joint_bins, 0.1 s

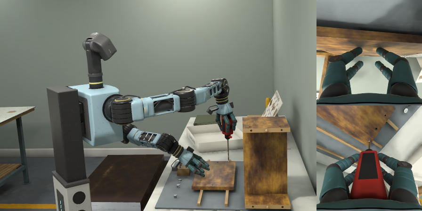R joints 92 11 -88 41 83 -85 -54, 659 -134 213, 17 -2 -99, 9 100 0, 35, tips 18 -27 129, 19 24 130, -19 25 130, -19 -25 130. L joints 40 -6 -80 81 -3 -61 -32, 462 -209 66, 66 -42 -62, 54 84 0, 30, tips 19 23 131, 19 -23 131, -19 -22 131, -19 22 131. Torso joints 719. Base. Camera -614 -1853 770, 45 87 -20, 88 -47 -6

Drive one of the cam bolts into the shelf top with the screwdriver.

127 128 128 127 128 129 128 45 128 128 128 128 128 127 128 128 128 128 128 128 128 128 128 128 128 128 128 94 128 128 128 128 128 128 128 128 128 128 128 128 128 128 128 128
